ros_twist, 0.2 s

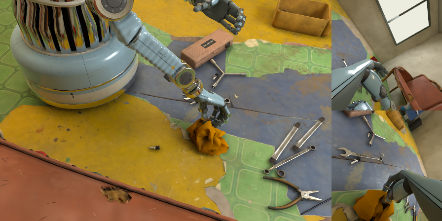R 578 -149 73, 0 -46 -89, 72 62 -32, 7, tips 16 80 126, 25 103 129, 6 105 128, -11 105 125, -29 106 111. L 528 21 379, -13 -98 17, -99 14 4, 108, tips 16 -23 126, 25 -155 127, 7 -155 127, -11 -156 122, -28 -156 103. Camera 602 -731 836, -18 59 -78, 95 31 1

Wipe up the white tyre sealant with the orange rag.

right_twist: {linear: {x: 0.001, y: 0.001, z: 0.025}, angular: {x: 0.00, y: 0.00, z: 0.00}}
right_gripper: {position: 0.079}
right_thumb: {thumb_x: 0.003, thumb_y: -0.100, thumb_z: -0.008}
right_index: {index_x: -0.008, index_y: 0.062, index_z: -0.004}
right_middle: {middle_x: 0.001, middle_y: 0.088, middle_z: -0.009}
right_ring: {ring_x: 0.000, ring_y: 0.058, ring_z: -0.001}
right_little: {little_x: 0.015, little_y: 0.086, little_z: -0.021}
left_twist: {linear: {x: 0.000, y: -0.001, z: 0.000}, angular: {x: 0.00, y: 0.00, z: 0.00}}
left_gripper: {position: 0.108}
left_thumb: {thumb_x: 0.000, thumb_y: 0.000, thumb_z: 0.000}
left_index: {index_x: 0.000, index_y: 0.000, index_z: 0.000}
left_middle: {middle_x: 0.000, middle_y: 0.000, middle_z: 0.000}
left_ring: {ring_x: 0.000, ring_y: 0.000, ring_z: 0.000}
left_little: {little_x: 0.000, little_y: 0.000, little_z: 0.000}
